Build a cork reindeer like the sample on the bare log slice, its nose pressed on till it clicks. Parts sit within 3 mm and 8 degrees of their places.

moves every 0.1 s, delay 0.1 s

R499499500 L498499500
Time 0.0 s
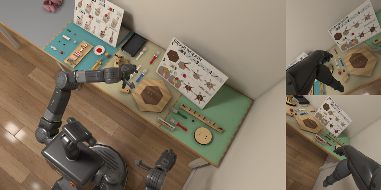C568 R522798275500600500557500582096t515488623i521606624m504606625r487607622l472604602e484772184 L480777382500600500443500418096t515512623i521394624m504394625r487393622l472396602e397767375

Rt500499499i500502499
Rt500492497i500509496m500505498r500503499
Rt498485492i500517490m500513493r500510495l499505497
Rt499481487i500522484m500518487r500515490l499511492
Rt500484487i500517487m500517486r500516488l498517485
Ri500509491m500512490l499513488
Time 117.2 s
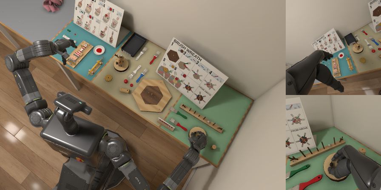C568 R581848321485572568598500522012t515527624i515566626m506544575r490540566l479539559e509812227 L397764414500600500463500407096t515512623i521394624m504394625r487393622l472396602e326764402

R500503500
hold
Rt499500500
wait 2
Rt499505500i500494500
hold
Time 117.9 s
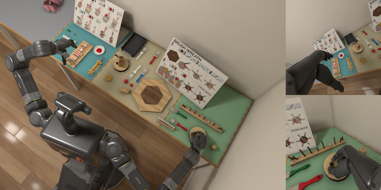C568 R581849321485571568597500522012t516528624i515566626m506544575r490540566l479539559e509813227 L397764414500600500463500407096t515512623i521394624m504394625r487393622l472396602e326764402

Rt499505500i500493500
Rt499505500i501493500
Ri501493500
Rt499501500i500496499
Rt500505498i501492497m500500498r500500499l500500499
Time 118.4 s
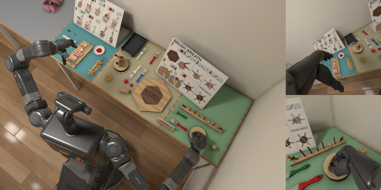C568 R581849321485571568597500522003t516533625i516559627m506544575r490540566l479539559e509813227 L397764414500600500463500407096t515512623i521394624m504394625r487393622l472396602e326764402

Rt499507498m500500497r500500497l501500497
Rt499506498m500500497
Rm500500497r500500497l501501497
Rm500500497r500500497
hold
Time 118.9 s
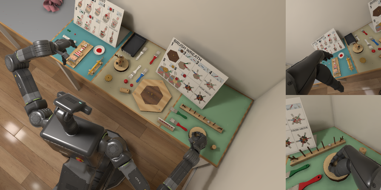C568 R581849321485571568597500522003t516532625i516557626m506544571r490540563l479539556e509813227 L397764414500600500463500407096t515512623i521394624m504394625r487393622l472396602e326764402

Rm500500497r500501498l500501498
R499499501
R500491501498500500500e501501501
R502483500496499499500e504497502
R508481500489497494500t501505499i501495499
R513487500480494490500l500500501
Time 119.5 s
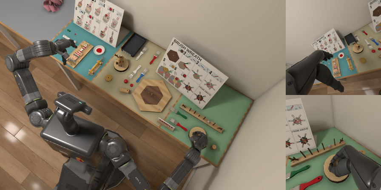C568 R582845321485574565597500523003t515532624i516557626m506544567r490541560l479541554e510813228 L397764414500600500463500407096t515512623i521394624m504394625r487393622l472396602e326764402

R517492502475493487500
R519496501473492486500
R519497501472492486500
R518498501472492486500
R517498501473492486500
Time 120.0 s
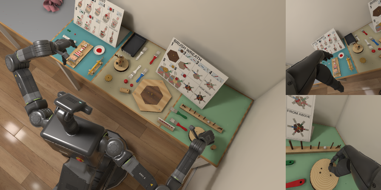C568 R592843319498597524592492538003t515532625i516557626m506544567r490541560l479541554e521802235 L397764414500600500463500407096t515512623i521394624m504394625r487393622l472396602e326764402

R517498501473493486500
R518499500472493486500
R518500500473492486500
R518501500472492486500
R517504500473492486500
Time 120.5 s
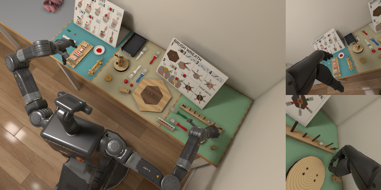C568 R603844317522595478584493554003t515532625i516557626m506544567r490541560l479541554e530796246 L397764414500600500463500407096t515512623i521394624m504394625r487393622l472396602e326764402

R516509500474492486500
R515515499476493487500
R510518499483495491500t502506498m500500501r499500501
R504518500491497495500
R501512499
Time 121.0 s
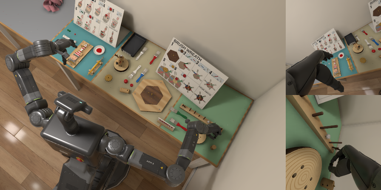C568 R611850316543574448576501565003t516533624i516558626m506544568r490541560l478541555e536795256 L397764414500600500463500407096t515512623i521394624m504394625r487393622l472396602e326764402

hold
hold
R498498500
hold
hold
hold
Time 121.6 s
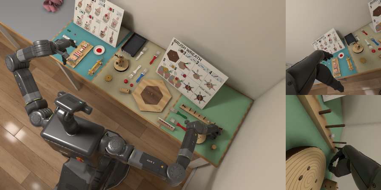C568 R611852316544573448576501565003t517533624i516558626m506544568r490541561l478541555e537795258 L397764414500600500463500407096t515512623i521394624m504394625r487393622l472396602e326764402

R499501500
R499503500
R499504500
R500503500
hold
R499501499t500504499
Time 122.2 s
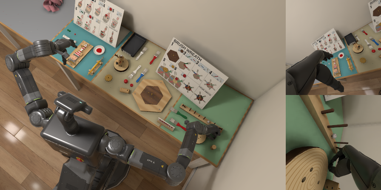C568 R611854316544573448576501565003t517533624i516557626m506544568r490541561l478541555e537795258 L397764414500600500463500407096t515512623i521394624m504394625r487393622l472396602e326764402

hold
hold
Ri500497499
Rt500501500i500499500
Rt500499500i500501500
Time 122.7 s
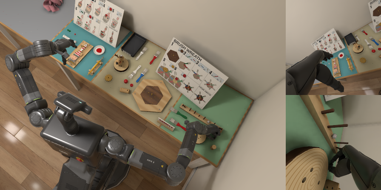C568 R611854316544573448576500565003t516532624i516557626m506544568r490541561l478541555e537795258 L397764414500600500463500407096t515512623i521394624m504394625r487393622l472396602e326764402

Rt500499500i500502500
Rt501498500i500503500
Rt501498500i500503500
Rt500494500i499508500m500500501r500500501l500500501
Rt500492500i499512500m500500502r500500502l500499502
